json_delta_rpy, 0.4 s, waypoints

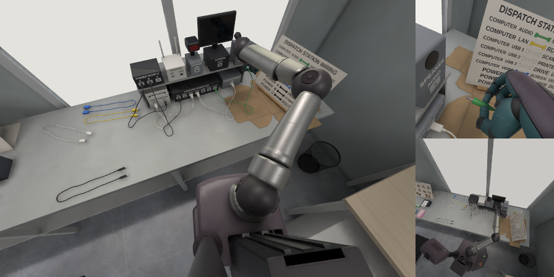R 739 -168 184, 28 6 -96, 20 -98 -1, 0, tips 17 36 106, 19 55 108, 7 45 63, -10 43 56, -22 42 51. Base. Head -6 61. Camera 9 145 752, 48 -5 -87, -11 -99 0

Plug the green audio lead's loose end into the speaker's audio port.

{"arm": {"position": {"x": 6.7, "y": 0.9, "z": -2.1}, "rotation": {"roll": -0.3, "pitch": -0.2, "yaw": -0.1}, "thumb": {"thumb_x": 2.1, "thumb_y": 4.9, "thumb_z": -2.0}, "index": {"index_x": 1.4, "index_y": -6.0, "index_z": -3.0}, "middle": {"middle_x": 0.0, "middle_y": 0.0, "middle_z": -0.1}, "ring": {"ring_x": -0.3, "ring_y": -0.6, "ring_z": 0.4}, "little": {"little_x": 0.3, "little_y": 0.0, "little_z": 0.0}}, "base": {"forward": -0.1, "left": 0.0, "turn_left": 0.0}}
